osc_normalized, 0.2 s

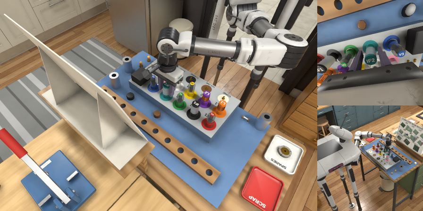R 708 -28 962, 0 0 -100, 0 -100 0, 43. Base. Camera 1123 299 1572, -45 -39 -80, -66 75 0

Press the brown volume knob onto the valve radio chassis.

[0.000, 0.000, 0.000, 0.000, 0.000, 0.000, 0.22, 0.000, 0.000, 0.000]
